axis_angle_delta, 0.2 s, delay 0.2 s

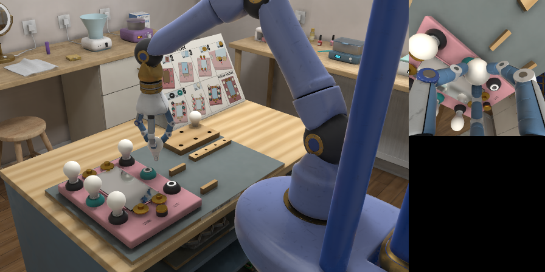R 512 90 138, -1 -1 -100, -97 -22 1, 33, tips 0 -23 146, 21 13 146, -22 12 146. Base. Camera -315 753 696, 61 -64 -46, -72 -69 1

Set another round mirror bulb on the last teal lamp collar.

position: -0.8 3.6 -1.2; rotation: 0.04 -0.01 1.00 8.6; gripper: 1.8; thumb: 0.0 0.3 -0.1; index: -0.5 -0.4 -0.2; middle: 0.5 -0.3 -0.2
base: 0.0 0.0 0.0
